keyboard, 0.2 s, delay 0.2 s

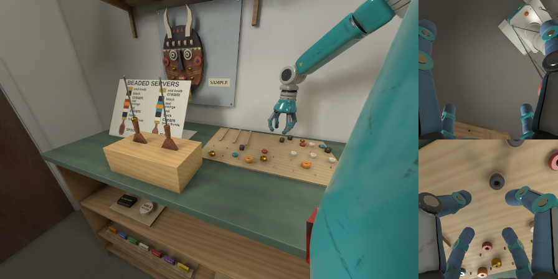R 312 224 571, -1 100 -1, 1 -1 -100, 53, tips 0 -33 123, 33 0 123, 0 33 123, -33 0 123. L -390 -173 37, 0 100 0, 66 0 75, 126, tips 0 73 123, 73 0 123, 0 -73 123, -73 0 123. Base. Head -49 26. Camera 1101, 0 44 90, 100 0 0

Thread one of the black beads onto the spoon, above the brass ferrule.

R> d4 f3 w1 e1 x1
